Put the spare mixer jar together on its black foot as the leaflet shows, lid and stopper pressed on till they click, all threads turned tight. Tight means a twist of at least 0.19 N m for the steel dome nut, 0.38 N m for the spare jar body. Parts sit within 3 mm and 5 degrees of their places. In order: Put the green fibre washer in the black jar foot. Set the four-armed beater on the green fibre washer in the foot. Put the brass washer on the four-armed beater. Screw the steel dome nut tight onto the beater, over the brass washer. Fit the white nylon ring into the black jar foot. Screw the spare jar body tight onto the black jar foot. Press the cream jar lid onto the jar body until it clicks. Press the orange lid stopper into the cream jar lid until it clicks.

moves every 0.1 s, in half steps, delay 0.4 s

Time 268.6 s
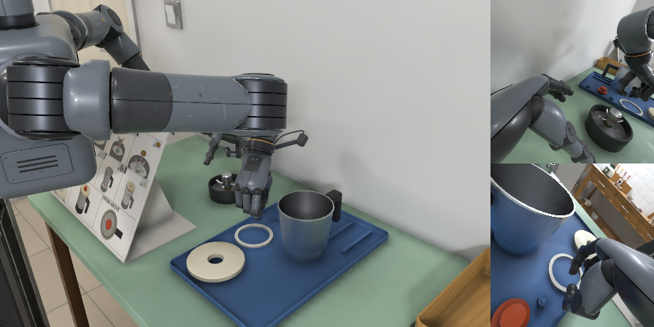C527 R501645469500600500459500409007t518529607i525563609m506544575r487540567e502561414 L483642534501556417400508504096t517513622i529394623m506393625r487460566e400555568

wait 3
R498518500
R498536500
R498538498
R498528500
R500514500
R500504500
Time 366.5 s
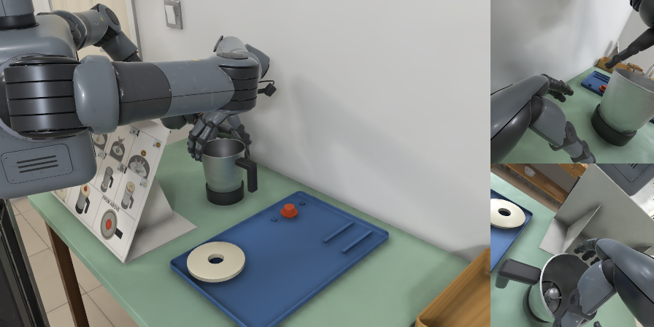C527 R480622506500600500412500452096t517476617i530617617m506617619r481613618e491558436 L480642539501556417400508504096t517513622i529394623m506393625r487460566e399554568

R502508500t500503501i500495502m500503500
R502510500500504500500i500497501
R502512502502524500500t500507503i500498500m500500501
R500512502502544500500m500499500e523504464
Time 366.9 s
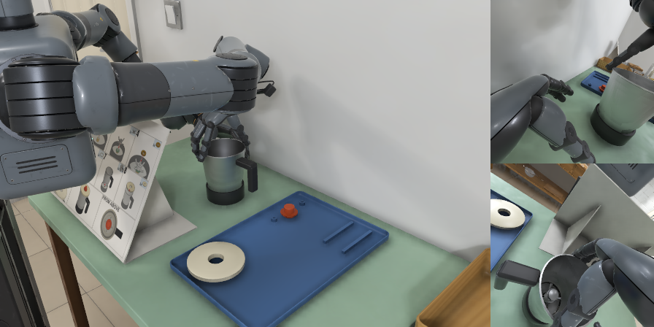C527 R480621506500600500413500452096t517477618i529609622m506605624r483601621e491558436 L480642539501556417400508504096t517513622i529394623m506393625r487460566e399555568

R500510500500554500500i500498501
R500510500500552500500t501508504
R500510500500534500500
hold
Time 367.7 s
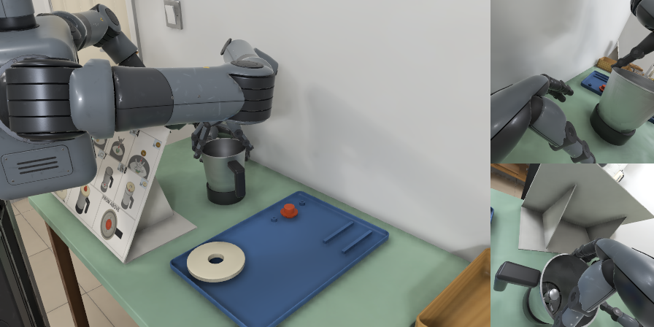C527 R480622506500600500400500491096t516477617i529610622m506607624r482602621e497559426 L480642539501556417400508504096t517513622i529394623m506393625r487460566e399555568

Rt502506503i499495502m500499500
hold
Rt502508503i499494502
hold
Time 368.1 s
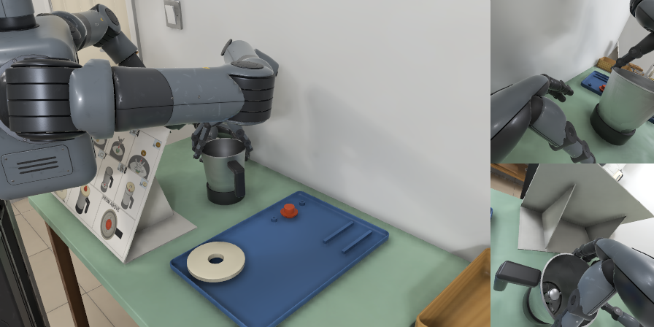C527 R480622506500600500400500491096t516478618i530610622m506607624r482602621e497559426 L480642539501556417400508504096t517513622i529394623m506393625r487460566e399555568

hold
hold
Rt500507503i499494503m500497501
Rt500508503i499493503
Rt500510504
Rt501513504
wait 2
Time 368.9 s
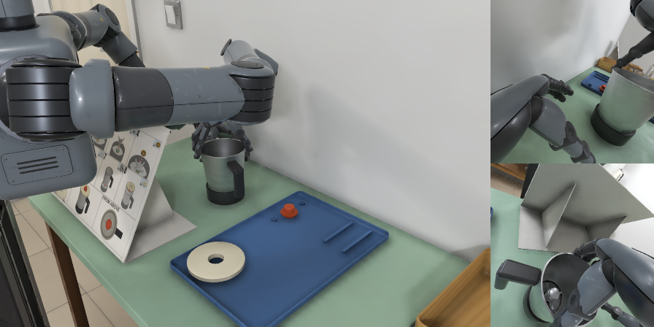C527 R480622506501600500400501491096t517479618i529610622m506606624r482602621e497559426 L480642539501556417400508504096t517513622i529394623m506393625r487460566e399555568

hold
hold
Rt500509503i499490504m500496500
hold
hold
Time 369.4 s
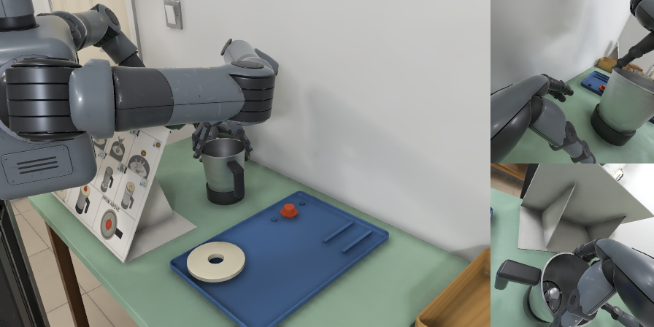C527 R480622506501600500400501491096t517481619i530611621m506607625r482602621e497559426 L480642539501556417400508504096t517513622i529394623m506393625r487460566e399555568

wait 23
R498504500t499508503i500492503m500497501e498494500 L504510482
R498500500t500503501i500497501m500499500 L507518465
R498500500t500501500i500501500m500501500 L510522457
R500498498t500500499i500502499m500502500r500501500 L508522455
R504496498t500499499i500503498m500502499r500503500 L506520452
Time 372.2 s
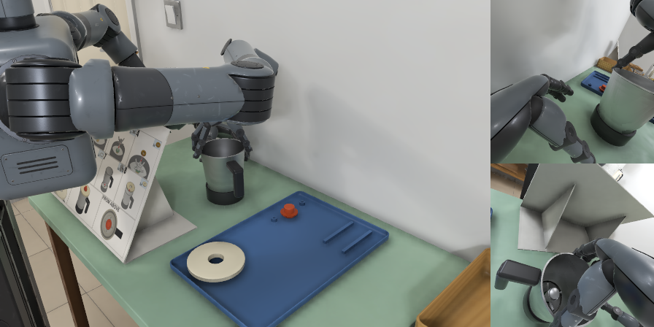C527 R480622506500600500400500491096t517480619i530611621m506606624r482602621e497559426 L480642539501556417400508504096t517513622i529394623m506393625r487460566e399555568

R508494497500496498500t500498499i500504498m500503499r500503500 L504518452
R508496497500484498500t500496498i501507496m500505497r499505499 L502518452
R506498499500472500500i501508494m500508495r499512495 L502516454
R504500502500466500500t500496498i501508493m500509494r499511494 L502510460
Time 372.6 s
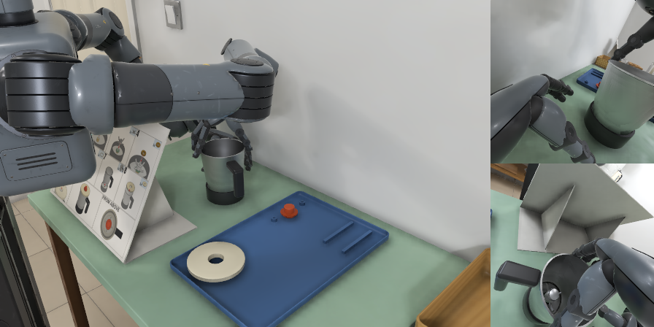C527 R480622506500600500400500491096t517479618i530611621m506607624r482602621e497558426 L481646531501555417400508504096t517513622i529394623m506393625r487460566e401557568

R502500502500468500500t500499499i500503496m500506496r499510494 L499508468
R498502500500482500500i500500499 L499502484
R498506500500494500500i500499501 L499500494
Rt500499499
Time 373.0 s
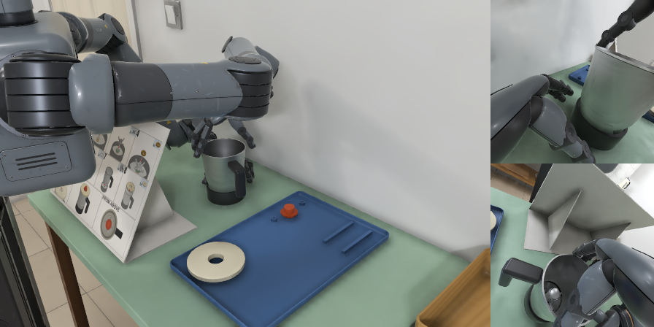C527 R481621505500600500402500480096t517475616i530616619m506613621r482609619e496558428 L483651520501556417400508504096t517513622i529394623m506393625r487460566e402561567

hold
Rt500498499
hold
hold
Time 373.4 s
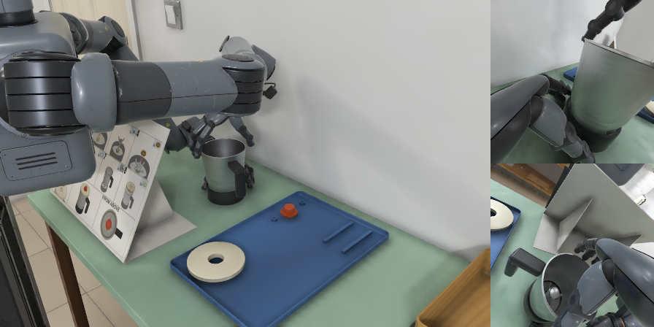C527 R481621506500600500406500465096t517476616i530618616m506619617r481619614e493558432 L482652516501556417400508504096t517513622i529394623m506393625r487460566e402562567

hold
Rt500499499
Rt500506503i499494504m500494504r501494504
Rt500511505i499489507m500489507r501489507
Rt500511505i499488507m500488506r501488507
Rt500506503i499487505m500488503r501488504
Rt500493497i500496502m500501500r501494501
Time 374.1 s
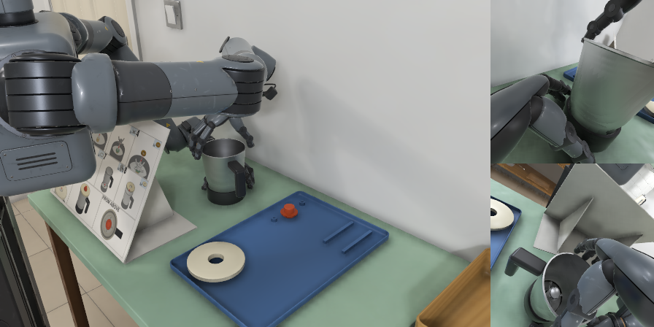C527 R481622506500600500406500465096t517478617i530618616m506619617r481619614e493558433 L482652516501556417400508504096t517513622i529394623m506393625r487460566e402562567

Rt500504501i500493502m500499500r500498500
Rt500517505i499490503m500498500
Rt500522506i499484504m500493501
R502504500i499484504m500493501
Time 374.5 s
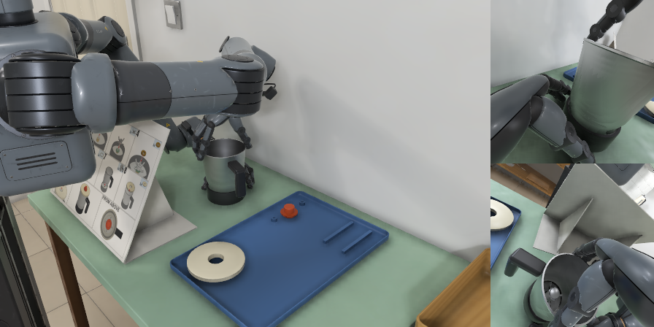C527 R481621506500600500406500465096t517481619i529609622m506608624r482604621e493558432 L482651515501556417400508504096t517513622i529394623m506393625r487460566e402562567

R500506500t500524504i498479506m500488502r500495500
R500508500
R500510500t500523504m500488502r500496501
R500512500i498478506r500495501
hold
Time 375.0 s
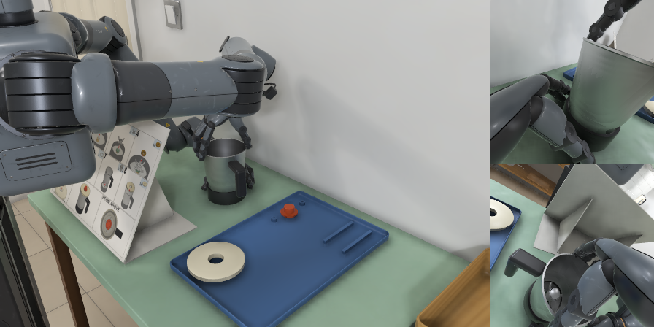C527 R481621506500600500406500465096t517483620i529608622m506608623r482604621e493558432 L482652515501556417400508504096t517513622i529394623m506393625r487460566e402562567

hold
hold
hold
hold
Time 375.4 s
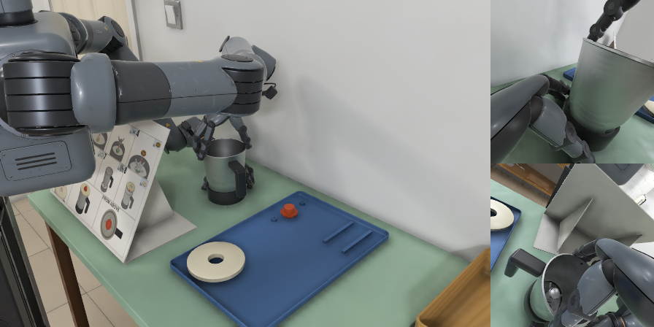C527 R481621506500600500406500465096t517484621i529610622m506608624r482602621e493558433 L482651515501556417400508504096t517513622i529394623m506393625r487460566e402562567

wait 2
Rt500522504i498478506r500496501 L504500500
L506498497
L505498494500498500500
L503498492
L503500494
L503500492
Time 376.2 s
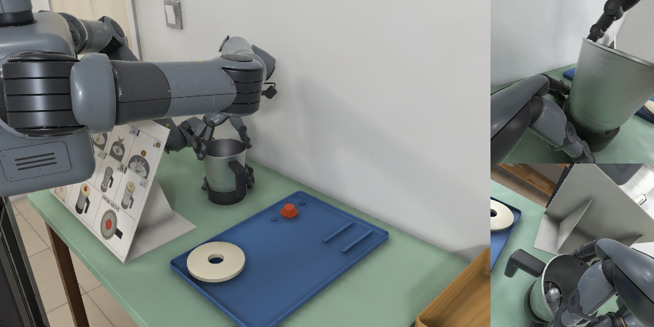C527 R481621506500600500406500465096t517484620i529610622m506608624r483601621e493558433 L483651515501556417400508504096t517513622i529394623m506393625r487460566e402562567

L503500492
L501500492
L501502492
L503502492
